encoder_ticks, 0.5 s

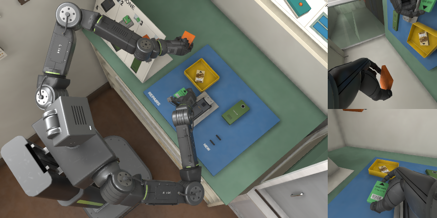R joints 45 37 -52 116 40 -64 78, 521 -26 67, 0 61 -79, 100 -3 -2, 38, tips 13 4 105, 13 73 105, 6 38 52, -8 35 48, -18 34 43. L joints 118 38 -116 110 -148 44 -164, 629 92 254, 85 31 -42, -34 94 0, 27, tips 12 -13 104, 13 -68 105, 6 -38 53, -9 -36 47, -18 -35 43. Torso joints 632. Base. Camera 157 -394 1448, 18 25 -95, 78 -62 -2
2555,2464,1454,3363,2498,1324,2935,38,13,4,105,13,73,105,6,38,52,-8,35,48,-18,34,43,3395,2477,729,3304,364,2545,185,27,12,-13,104,13,-68,105,6,-38,53,-9,-36,47,-18,-35,43,632,0,0,2048

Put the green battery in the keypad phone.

2534,2637,1500,3376,2667,1384,2811,23,13,13,105,13,64,105,6,38,52,-8,35,48,-18,34,43,3394,2477,729,3304,364,2545,184,12,13,-33,101,15,-48,102,6,-38,53,-9,-36,47,-18,-35,43,632,0,0,2048
